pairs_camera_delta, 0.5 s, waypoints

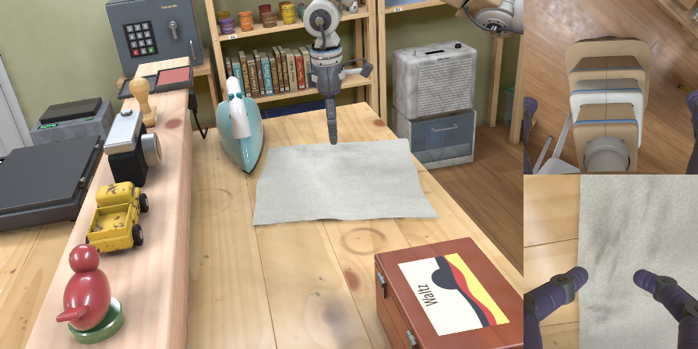R 148 -88 1028, 15 87 46, -10 48 -87, 39, tips 0 -28 146, 0 28 146. L 536 -36 787, 14 87 47, -71 -24 66, 126, tips 0 75 146, 0 -74 147. Camera 474, -14 -87 -47

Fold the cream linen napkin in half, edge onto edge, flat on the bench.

R: position x=+3 y=-1 z=+0 rotation rx=+0.6 ry=+2.1 rz=+1.5 grip=+1 thumb thumb_x=+0 thumb_y=+0 thumb_z=+0 index index_x=+0 index_y=+0 index_z=+0 | L: position x=+0 y=+0 z=+0 rotation rx=+0.0 ry=+0.0 rz=+0.1
